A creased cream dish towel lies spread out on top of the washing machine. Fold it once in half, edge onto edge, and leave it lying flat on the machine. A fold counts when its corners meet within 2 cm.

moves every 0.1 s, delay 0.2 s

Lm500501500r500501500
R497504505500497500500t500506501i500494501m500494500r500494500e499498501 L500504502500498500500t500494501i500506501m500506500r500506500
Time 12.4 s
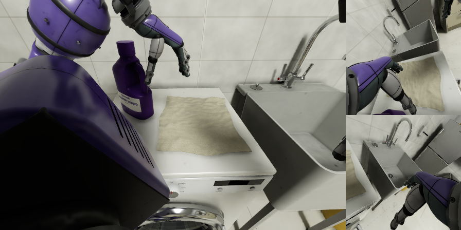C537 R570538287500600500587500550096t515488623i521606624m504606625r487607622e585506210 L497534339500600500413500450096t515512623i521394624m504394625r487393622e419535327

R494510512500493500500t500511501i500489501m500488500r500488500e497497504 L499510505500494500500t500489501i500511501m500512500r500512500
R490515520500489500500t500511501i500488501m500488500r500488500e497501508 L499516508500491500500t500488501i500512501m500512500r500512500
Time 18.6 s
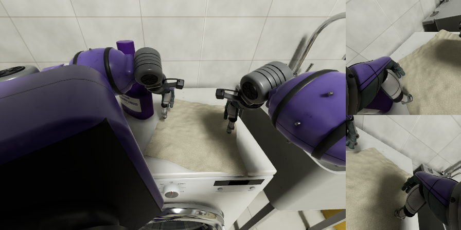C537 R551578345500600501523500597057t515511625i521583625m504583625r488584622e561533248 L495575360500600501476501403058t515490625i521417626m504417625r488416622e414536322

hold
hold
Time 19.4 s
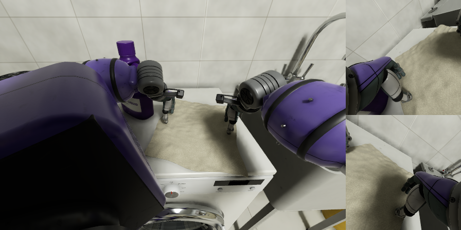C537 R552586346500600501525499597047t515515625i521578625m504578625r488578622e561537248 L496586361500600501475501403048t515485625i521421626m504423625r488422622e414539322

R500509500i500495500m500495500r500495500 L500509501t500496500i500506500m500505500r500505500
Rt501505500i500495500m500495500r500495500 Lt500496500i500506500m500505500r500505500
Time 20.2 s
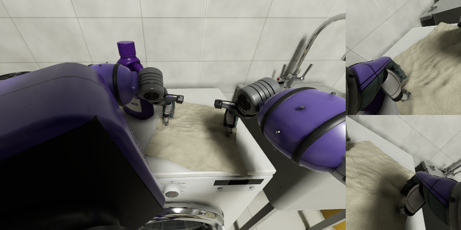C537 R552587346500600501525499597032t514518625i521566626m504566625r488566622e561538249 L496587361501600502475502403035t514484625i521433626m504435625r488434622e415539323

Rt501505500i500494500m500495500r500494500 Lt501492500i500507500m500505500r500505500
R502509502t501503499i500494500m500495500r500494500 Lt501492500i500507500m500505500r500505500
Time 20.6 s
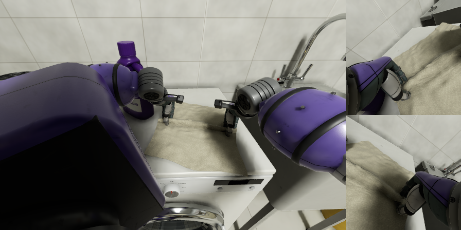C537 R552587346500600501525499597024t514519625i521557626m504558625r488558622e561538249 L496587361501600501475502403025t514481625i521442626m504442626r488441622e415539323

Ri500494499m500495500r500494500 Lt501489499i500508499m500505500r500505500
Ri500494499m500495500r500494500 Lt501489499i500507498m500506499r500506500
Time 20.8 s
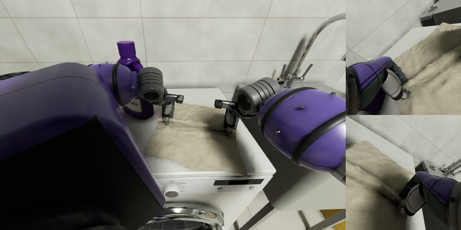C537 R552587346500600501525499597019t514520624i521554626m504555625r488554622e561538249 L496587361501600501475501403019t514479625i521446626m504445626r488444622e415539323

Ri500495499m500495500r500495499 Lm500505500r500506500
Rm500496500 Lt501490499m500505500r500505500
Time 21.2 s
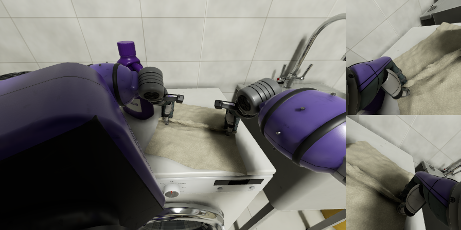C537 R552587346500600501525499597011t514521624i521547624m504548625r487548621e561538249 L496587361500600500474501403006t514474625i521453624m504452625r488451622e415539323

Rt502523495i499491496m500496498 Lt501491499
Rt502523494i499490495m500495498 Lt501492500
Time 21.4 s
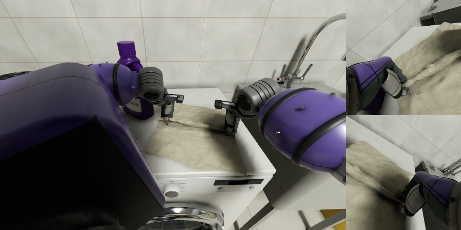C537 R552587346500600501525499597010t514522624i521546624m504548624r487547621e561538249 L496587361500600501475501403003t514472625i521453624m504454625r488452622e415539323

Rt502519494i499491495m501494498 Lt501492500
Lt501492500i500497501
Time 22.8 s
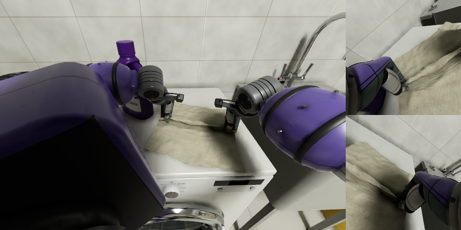C537 R552582345500600501525499597000t515532624i521546624m505546625r487547621e561535247 L495582360500600500475500403000t514465625i517451625m504454625r488453622e414539321

R499458491499500500500e505470495 L498458492498501501500
R497459486498501500500e507469492 L498460487496501502500
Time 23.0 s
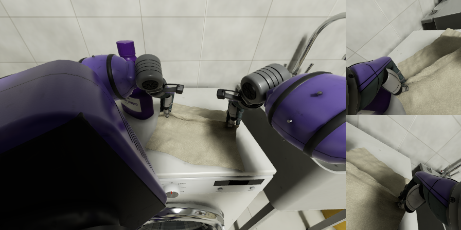C537 R552575345500600501525499597000t515532624i521546624m504545625r487547621e563531247 L495575359501600500475500403000t514465625i517451625m504454625r488453622e415540322

R496462478497501501500e510467487 L496463480495501502500e510494509
R495466472497501501500e512467483 L495466475494501502500e508494507
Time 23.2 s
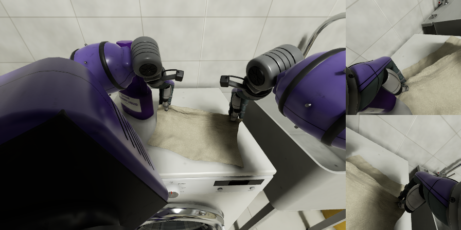C537 R551566342500600500526500597000t515532624i521546624m504545625r487547621e564524245 L495566357500600498474498404000t514465625i517451625m504454625r488453622e416539324

R494469468496501501500e513471480 L495469471492501502500e510493509
R493474466496501501500e512472479 L494473469491501503500
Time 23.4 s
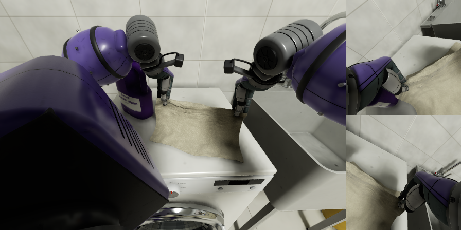C537 R550558336500600498527502596000t515532624i521546624m504545625r487547621e567516241 L494558351498600494473493404000t514465625i517451625m504454625r488453622e418538325

R493476464496501502500e512472476 L493477467491501503500
R493479463495501502500e511476476 L494479466491501503500e506485504
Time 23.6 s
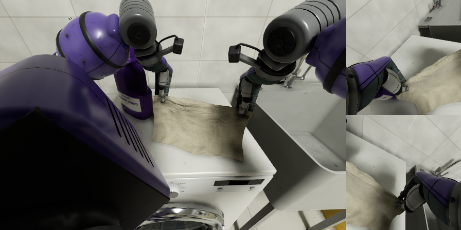C537 R548552328499600495527505596000t515532624i521546624m504545625r487547621e569511237 L492552344497599487473487405000t514465625i517451625m504454625r488453622e420537327

R493483464495501501500 L494483468491501503500
R494486470496501501500 L495487474492501503500e499478497
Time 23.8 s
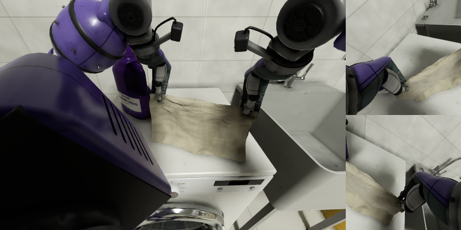C537 R546547318498600492528508596000t515532624i521546624m504545625r487547621e572505231 L490547335494598480472479406000t514465625i517451625m504454625r488453622e422534329

R498493484498501501500 L499493487494501502500e499484498
R503501500500501500500 L503501502e501496501
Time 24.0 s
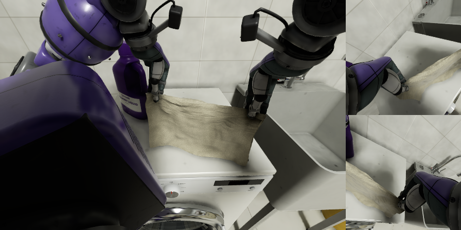C537 R545544313497599490529510595000t515532624i521546624m504545625r487547621e574502227 L489544330493597476472475407000t514465625i517451625m504454625r488453622e421529328

R507510519502500499500 L508510520500500499500e501504501
R510517533505500499500 L511518532503500499500e500508501
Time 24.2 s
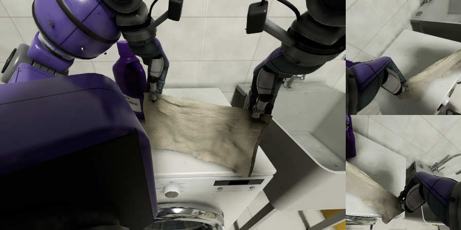C537 R546545314497600491530510595000t515532624i521546624m504545625r487547621e574502227 L490545332492596474471473408000t514465625i517451625m504454625r488453622e422528329

R511524535507500498500 L510524536505500499500e498511500
R511528533507500498500 L510527534506500498500
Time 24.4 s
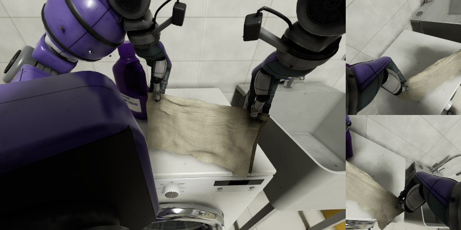C537 R548547320498600493530507595000t515532624i521546624m504545625r487547621e573505230 L492548337492597475471474408000t514465625i517451625m504454625r488453622e422530329

R510530531508500498500e497525515 L510530532507500497500
R509532530509500497500e498528513 L509533531508500497500e493507495
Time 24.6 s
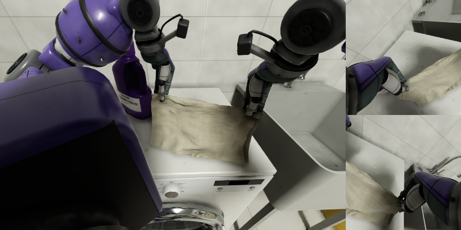C537 R550553327499600498530502595000t515532624i521546624m504545625r487547621e571509234 L494553344493598479471478407000t514465625i517451625m504454625r488453622e421532328

R509533529509500497500 L509533529507500498500e496509498
R509534529509500497500e495531512 L508533529507500498500e498507499
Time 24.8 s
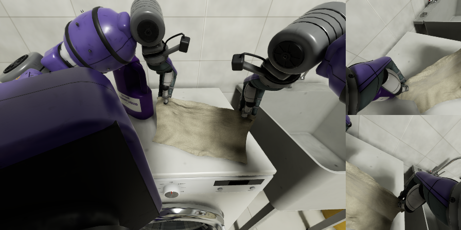C537 R553562335502600506530494595000t515532624i521546624m504545625r487547621e571515237 L497562353495599485470485406000t514465625i517450625m504454625r488453622e420533327

R509535528509500497500e494534512 L508534528507500498500e498507500
R509534527509500497500e492534512 L508534527507500497500e500506501
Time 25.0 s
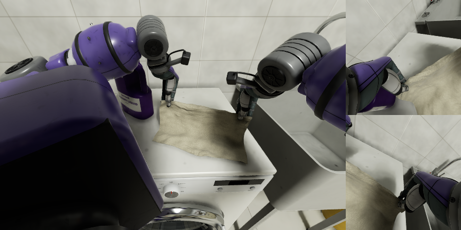C537 R555569342504599512529487595000t515532624i521546624m504545625r487547621e570521240 L499569359496599490470489405000t514465625i517450625m504454625r488453622e420534327

R508532527509500498500e489536512 L508532527507500497500e502504503
R508528526508500498500e486532512 L507530527506499498500
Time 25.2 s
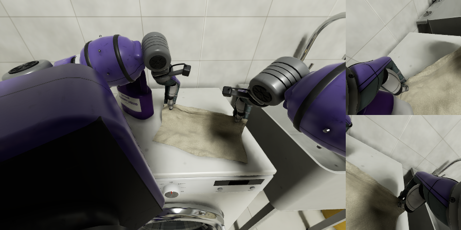C537 R557576348506598518529481594000t515532624i521546624m504545625r487547621e568529243 L501576365498600495470494405000t514465625i517450625m504454625r488453622e420536328

R507520522506500498500e485521511 L506522523505500498500
R505513517504500498500 L505516517504500499500
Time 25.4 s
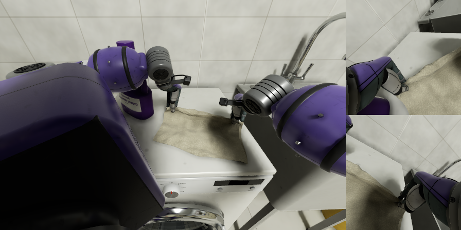C537 R558582353507597523529476593000t515532624i521546624m504545625r487547621e565536245 L503582371499600498470498405000t514465625i517450625m504454625r488453622e421536328

R503506509 L503508509
L501503503
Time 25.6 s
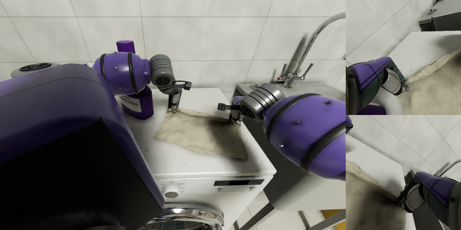C537 R559584356508597525528474592000t515532624i521546624m504545625r487547621e561538247 L504584374500600500470500405000t514465625i517450625m504454625r488453622e423536329

R501500500
hold
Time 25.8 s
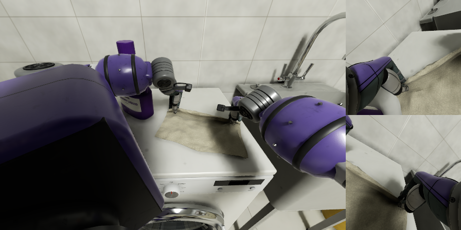C537 R559584357508596525528473592000t515532624i521546624m504545625r487547621e561539248 L504585374500600501470501405000t514465625i517450625m504454625r488453622e423536330

R500501500
R500503501 L500502501
R501504502 L500504502
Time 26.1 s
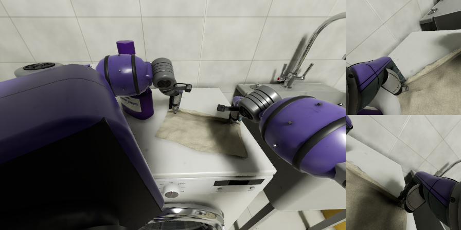C537 R559584357508596525528473592000t515532624i521546624m504545625r487547621e561539248 L504585374500600501470501405000t514465625i517450625m504454625r488453622e423536330

R501504503 L500504503
R501502503 L501502504
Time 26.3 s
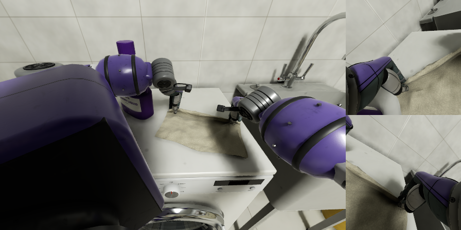C537 R559585357508596525528473592000t515532624i521546624m504545625r487547621e560539248 L504586375500600501470501405000t514465625i517450625m504454625r488453622e423536330

R501501502 L501501504
R501501502 L501500503
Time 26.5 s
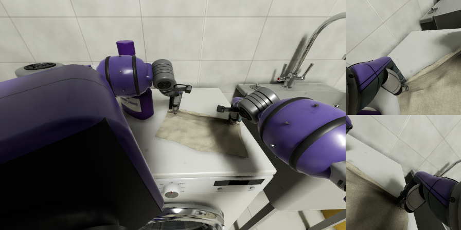C537 R560586358508596525528473592000t515532624i521546624m504545625r487547621e559540249 L504586375500600501470501405000t514465625i517450625m504454625r488453622e424536330

hold
hold
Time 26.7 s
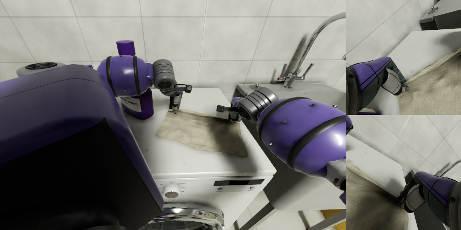C537 R560586358508596525528473592000t515532624i521546624m504545625r487547621e559540249 L504586376500600501470501404000t514465625i517450625m504454625r488453622e424536330

hold
R501499501t502517494i498492496m501498498r500502501 L500500501t503479492i503512495m500503497r500498500
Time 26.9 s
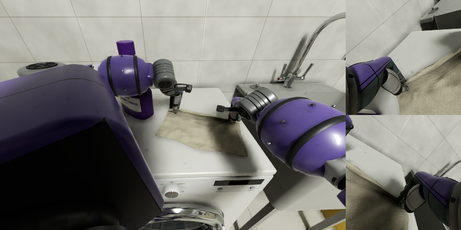C537 R560586358508596525528473592000t515532624i521546624m504545625r487547621e559540249 L504586376500600501470501405000t514465625i517450625m504454625r488453622e424536330

R501498501t501505498i500506501m500511501r499513502 L500499501t502494497i503499500m499491500r500492500
R500496502t501492500i501522502m500522501r499524502 L500496502t500510500i502481501m500480502r499481501
R500493502t501486501i501523501m500525501r500523500 L501493502t499517500i500477500m500478501r500479500
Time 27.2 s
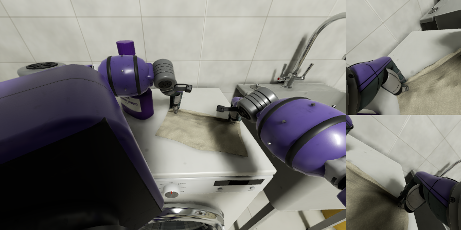C537 R560585359508596525528473592000t514533623i520548624m504548625r487551622e558540249 L504586376500600501470501405000t516463624i521449626m504451624r488450622e424536330

R500489501t500485502i500520500e500499499 L501489501t499518501i500479500
R499486499t500492501i500511500m500509500r501506498 L500486499t500509500i500490499m500490499r501490499
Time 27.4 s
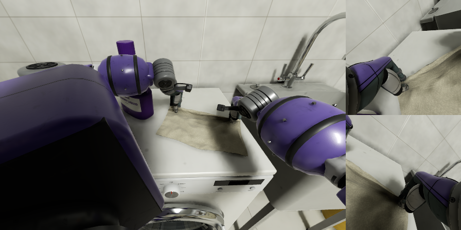C537 R560584359508596525529473592023t515527623i521564626m504566626r487569623e558539250 L504585377500600501470501405021t515472624i521435626m504436626r487435622e424536330

R498484495498500501500i500505500 L498484495t500503500
R498485493496500501500 L497485492
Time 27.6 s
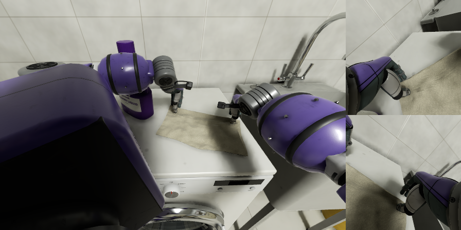C537 R560581359508596525528473592038t515520624i521573626m504573626r487574622e558539249 L505582377500600501470501405038t515480624i521426626m504429625r488429622e424536330

R497491490494500502500 L497491489
R496499488492500503500 L496498487
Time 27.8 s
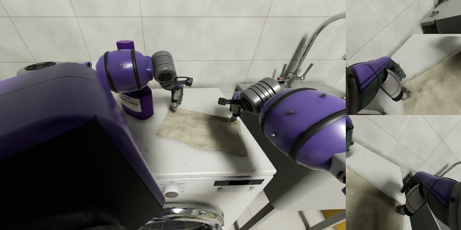C537 R560578357507597523529476593041t515519624i521574626m504574626r488575621e559536249 L504578375500600501470501405040t515481624i521425625m504426625r488426622e423536330

R497508488492500503500t500501500 L496507487
R497515491494500502500 L497515490
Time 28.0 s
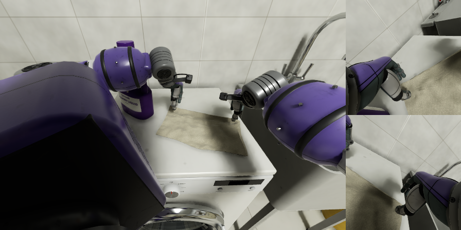C537 R559577354505598517529482594041t515519624i521574626m504575626r488575621e560535249 L503578372500600501470501405040t515481624i521425625m504426625r488426622e422536329

R498519495495500501500 L498519494
R499519498497500501500 L499519497
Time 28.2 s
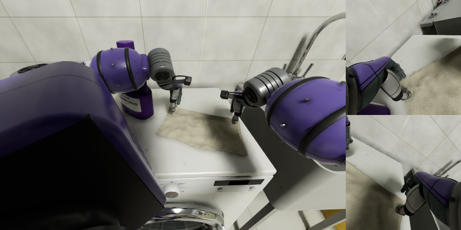C537 R558579353504599513529486595040t515519624i521574626m504575626r488575621e560536248 L503579370500600501470501405040t515481624i521425625m504426625r488426622e421537328

R499515499 L500515499
R501508499 L500508500
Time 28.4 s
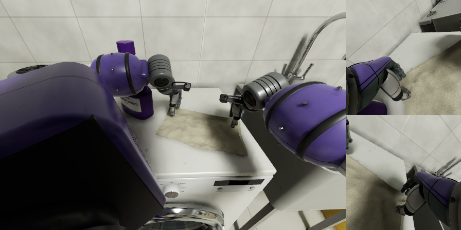C537 R558583352503599510529489595040t515519624i521574626m504575626r488575621e559538249 L502584369500600501470501405040t515481624i521425625m504426625r488425622e420537328

R500497499 L500497499
R500489498 L499488498
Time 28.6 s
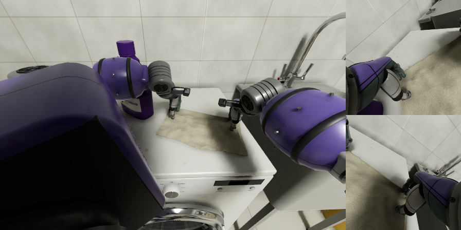C537 R558586351503599510529490595040t515520624i521574626m504575626r488575621e559538249 L502587369500600501470501405040t515481624i521425625m504426625r488425622e421537328

R499475496500500500500 L498475495
R497463492 L498463491
